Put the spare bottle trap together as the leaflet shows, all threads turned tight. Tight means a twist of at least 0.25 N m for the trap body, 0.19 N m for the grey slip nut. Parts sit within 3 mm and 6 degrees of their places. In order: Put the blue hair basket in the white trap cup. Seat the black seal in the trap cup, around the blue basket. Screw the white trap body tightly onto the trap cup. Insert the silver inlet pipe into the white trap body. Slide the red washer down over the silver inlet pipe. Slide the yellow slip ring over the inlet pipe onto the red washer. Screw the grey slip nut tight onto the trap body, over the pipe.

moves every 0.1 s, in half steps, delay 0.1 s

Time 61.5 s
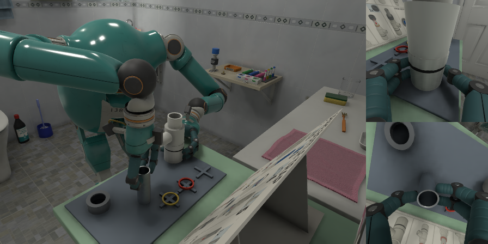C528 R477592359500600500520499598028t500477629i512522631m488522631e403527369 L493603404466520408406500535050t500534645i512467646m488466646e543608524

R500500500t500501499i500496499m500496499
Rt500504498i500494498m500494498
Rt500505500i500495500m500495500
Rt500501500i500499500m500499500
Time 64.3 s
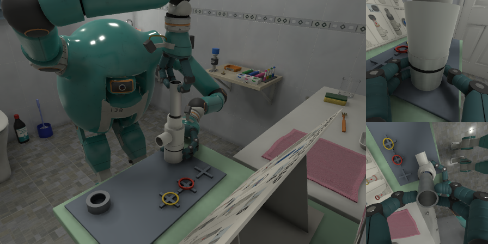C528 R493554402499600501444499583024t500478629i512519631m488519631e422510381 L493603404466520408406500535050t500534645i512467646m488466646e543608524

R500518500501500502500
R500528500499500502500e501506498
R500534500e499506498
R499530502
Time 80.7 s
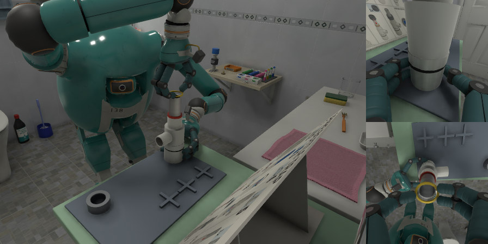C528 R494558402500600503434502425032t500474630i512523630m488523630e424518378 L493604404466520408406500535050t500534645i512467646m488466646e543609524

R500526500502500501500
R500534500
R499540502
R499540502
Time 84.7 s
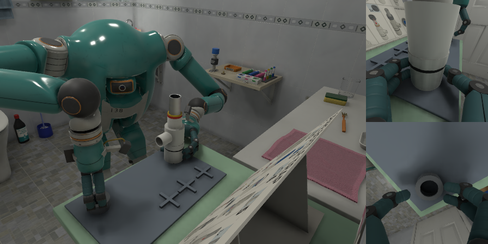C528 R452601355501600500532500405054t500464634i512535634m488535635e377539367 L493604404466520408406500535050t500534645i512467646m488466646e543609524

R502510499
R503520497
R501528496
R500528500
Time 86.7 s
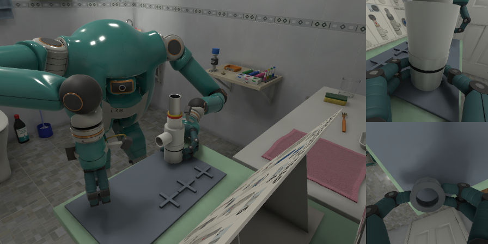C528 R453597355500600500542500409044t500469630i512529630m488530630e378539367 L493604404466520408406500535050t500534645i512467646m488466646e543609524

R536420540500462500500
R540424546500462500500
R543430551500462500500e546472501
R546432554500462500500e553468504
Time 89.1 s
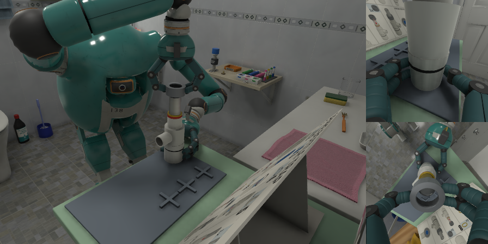C528 R493556402500600501600499507044t500469630i512529630m488530630e425520377 L493604404466520408406500535050t500534645i512467646m488466646e543608524

R500516500
R500520500
R500522500
R500528500
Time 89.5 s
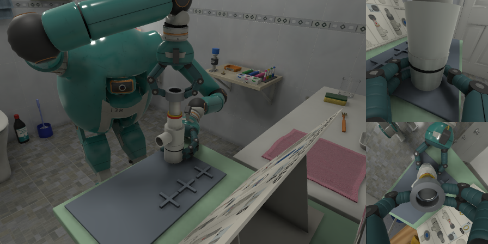C528 R493560402501600501600499507044t500469630i512529630m488530630e424522376 L493604404466520408406500535050t500534645i512467646m488466646e543609524

R500534500
R500542500
R502544499e499514496
R500538500
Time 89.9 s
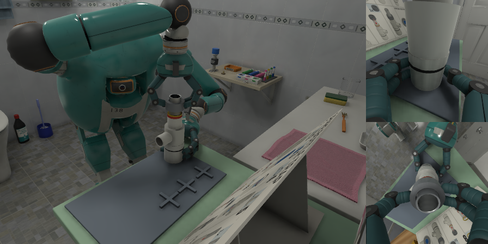C528 R493568402501600501600499507044t500469630i512529630m488530630e424526375 L493604404466520408406500535050t500534645i512467646m488466646e543609524

R500526500t500509497
R500516500
R500510500
R500506500
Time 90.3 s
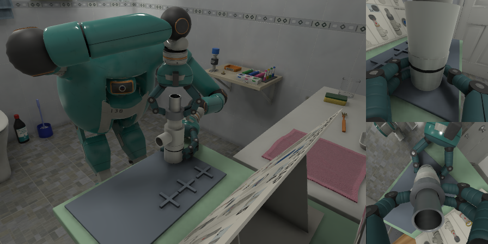C528 R493573402501600501600499507044t500469630i512529630m488530630e423528374 L493603404466520408406500535050t500534645i512467646m488466646e543609524

hold
hold
R500502500501546502500
R500502500501590502500
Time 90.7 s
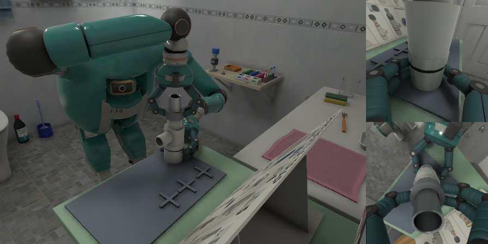C528 R493573402501600501600499503044t500469630i512529630m488530630e423528374 L493604404466520408406500535050t500534645i512467646m488466646e543609524

R500502500501608502500
R500502500501608502500
R500502500501610504500e500478506
R500502500501610504500
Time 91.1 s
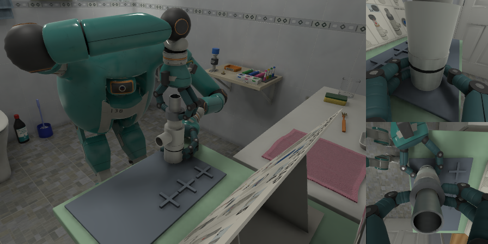C528 R494573402502600500573499431044t500468630i512529630m488529630e423526374 L493604404466520408406500535050t500534645i512467646m488466646e543609524

R500502500501608502500
R498502501501608502500
R499502502501610502500
R499502502501610502500e500482506
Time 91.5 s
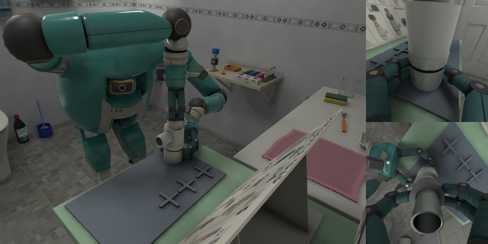C528 R493573402501600499501499400044t500468630i512529630m488529630e423522376 L493604404466520408406500535050t500534645i512467646m488466646e543609524

R500502500503610503500
R500502500503610503500e498478508
R502502501501610502500
R501502502501608502500
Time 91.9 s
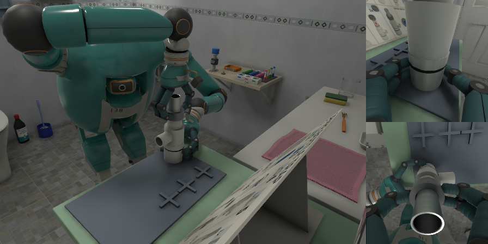C528 R493573402500600499428499431044t500468630i512529630m488529630e423518377 L493604404466520408406500535050t500534645i512467646m488466646e543608524

R501502502502608501500
R502502501502610501500
R500502500501610502500e499478510
R502502501501608502500
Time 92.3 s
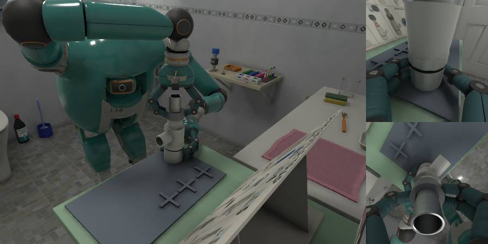C528 R493573402499600499400499505044t500468630i512529630m488529630e422514379 L493603404466520408406500535050t500534645i512467646m488466646e543608524

R502502501501608502500
R502502501501610502500
R500502500501610502500e497476511
R500502500501608502500
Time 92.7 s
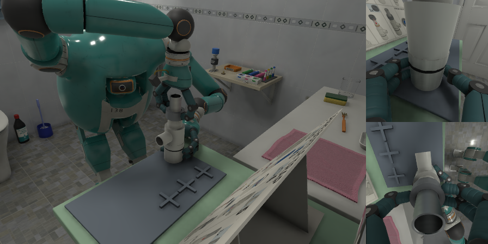C528 R493574402499600501435499576044t500468629i512529630m488529630e422510381 L493603404466520408406500535050t500534645i512467646m488466646e543608524

R500502500501608502500
R502502501501610502500
R502502501501610502500
R499502502501608502500e499472518
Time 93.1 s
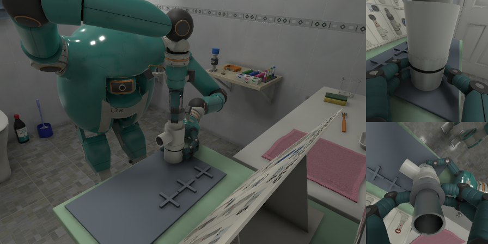C528 R493574402499600501510499599044t500468629i512529630m488529630e422505383 L493603404466520408406500535050t500534645i512467646m488466646e543608524

R500502500501608502500
R502502501501602502500t500507499i500493498m500494498
R502502501502560501500t500502499i500498499m500498499
R502502501500510500500t500499500i500501500m500501500
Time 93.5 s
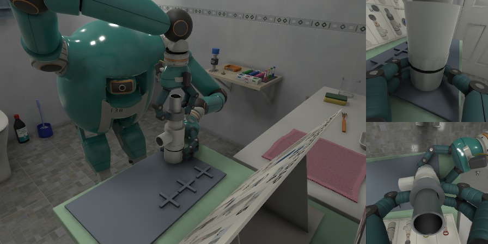C528 R493574402500600501575499566044t500468630i512529630m488529630e421500387 L493603404466520408406500535050t500534645i512467646m488466646e543608524

R500502500501458498500t500498500i500502500m500502500
R500502500501418498500t500497502i500504502m500504502
R500500500499400498500t500497503i500504503m500504503
R502498501499396498500t500498503i500503503
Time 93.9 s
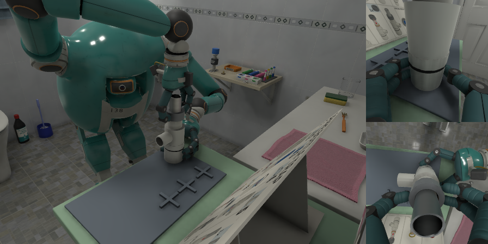C528 R493574402500600502545498589050t500465630i512532631m488532631e421502386 L493603404466520408406500535050t500534645i512467646m488466646e543609524

R500500500499396498500e502520488
R501500498499398498500
R500500500499398498500t500501500m500500501
R501500498499398498500i500500501
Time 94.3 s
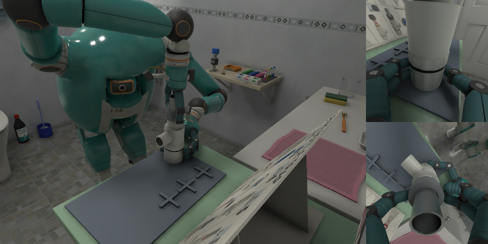C528 R494574402499600501470499595054t500463633i512534633m488534633e422507383 L493604404466520408406500535050t500534645i512467646m488466646e543609524

R498500499501396498500e501518490
R500500500501396498500
R500500500499398498500
R500502500499398498500
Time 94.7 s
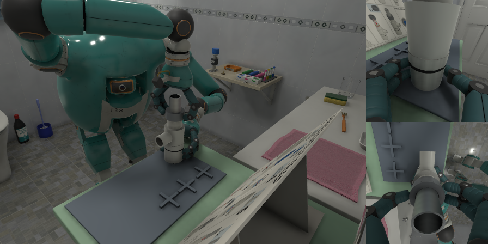C528 R494574402499600500412499548053t500464633i512534634m488534634e422511380 L493604404466520408406500535050t500534645i512467646m488466646e543609524

R500500500499398498500e500518492
R500500500499396498500
R499500502499396498500
R499500502501398498500e500514494
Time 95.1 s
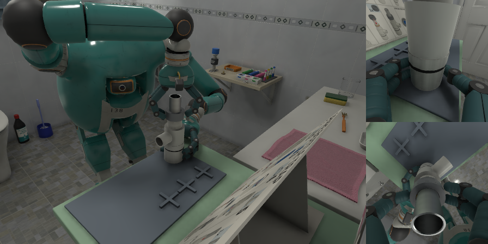C528 R494574402499600499404499473053t500464633i512534634m488534634e423515378 L493604404466520408406500535050t500534645i512467646m488466646e543609524

R498500499501398498500
R500500500499398498500
R500502500499398498500
R500500500499396498500e500516494
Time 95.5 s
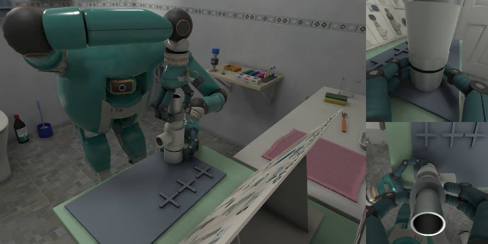C528 R493574402500600499449499414053t500464633i512534634m488534634e423519377 L493604404466520408406500535050t500534645i512467646m488466646e543609524

R498500499501396498500
R498500499499398498500
R501502498499398498500e501514496
R501500498501402498500t500504497i500496496m500496496 Lt500465487i500527492
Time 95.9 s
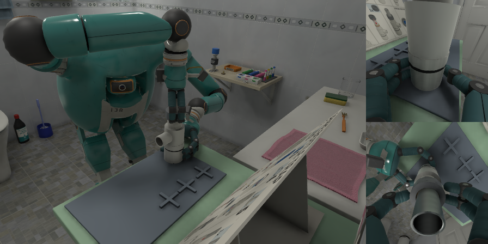C528 R493574402501600499523499403053t500464633i512534634m488534634e423523375 L493604404466520408406500535050t500534645i512467646m488466646e543608524

R500500500501428498500t500505497i500495497m500495497
R500500500501458498500
R500500500500482500500t500498501i500501500m500501500
Rt500502501i500498500m500498500
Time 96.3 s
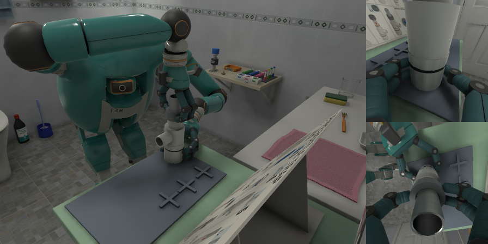C528 R493574402502600500562499422047t500467630i512531631m488531631e423525375 L493604404466521408406500535050t500534645i512467646m488466646e543609524

Rt500508499i500494498m500494498
Rt500512497i500492497m500492497
Rt500510497
Rt500510494i500491496m500491496
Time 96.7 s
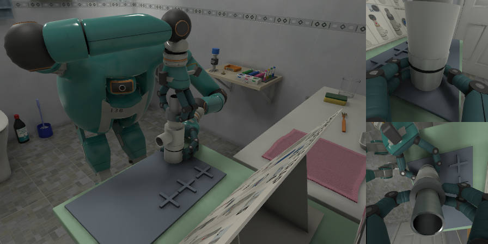C528 R493574402501600500564500423045t500469631i512530631m488530631e423526375 L493604404466520408406500535050t500534645i512467646m488466646e543609524

R500500500500508500500i500491497m500491497
R500498500500544500500
R500498500499582502500e496478505
R499498502499602502500
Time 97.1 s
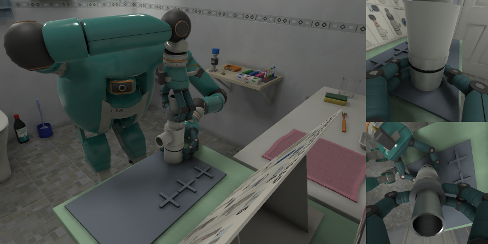C528 R493574402501600500546499411044t500469630i512530630m488530630e423525375 L493603404466520408406500535050t500534645i512467646m488466646e543609524

R499498502501606502500
R500500500501606502500
R500498500501606502500
R501498502501606502500e500478508
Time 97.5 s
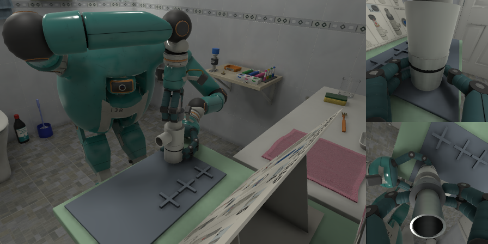C528 R493574402500600499470499405044t500469630i512530630m488530630e423521376 L493603404466520408406500535050t500534645i512467646m488466646e543608524

R502498501501606502500
R502498501501606502500
R500498500501606502500
R500498500501606502500e497476510
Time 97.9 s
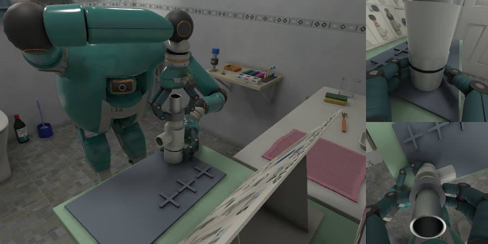C528 R494574402499600499411499454044t500469630i512530630m488530630e423517378 L493604404466520408406500535050t500534645i512467646m488466646e543608524

R500498500501606502500
R500498500499606502500
R500498500499606502500
R500498500502606501500
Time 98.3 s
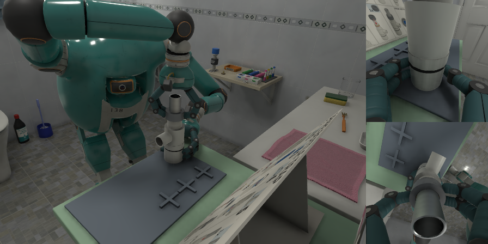C528 R493574402498600499405499531044t500469630i512530630m488530631e423513379 L493603404466520408406500535050t500534645i512467646m488466646e543608524

R500498500501606502500
R500498500501606502500e498476512
R502498501501606502500
R500498500501606502500
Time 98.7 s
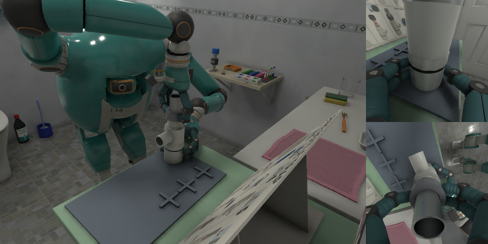C528 R494574402499600501455499589044t500469629i512530630m488530631e422509381 L493603404466520408406500535050t500534645i512467646m488466646e543608524

R500498500501606502500
R499498502501606502500
R499498502501606502500e499472518
R499498502501606502500
